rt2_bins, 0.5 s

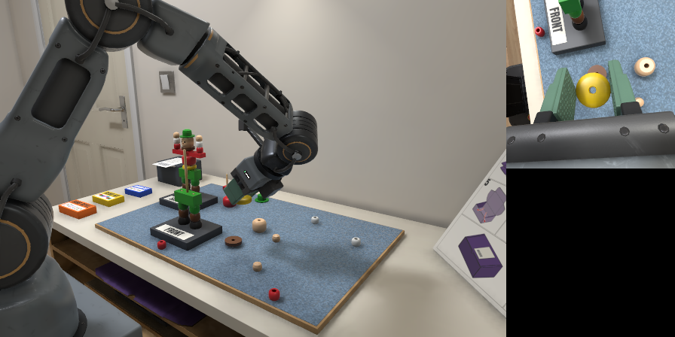R 462 -56 142, 4 74 -67, 100 -4 1, 39. Base. Camera -64 -521 382, 75 61 -26, 63 -78 -2

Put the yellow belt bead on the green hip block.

0 121 199 187 128 128 135 161 128 128 128
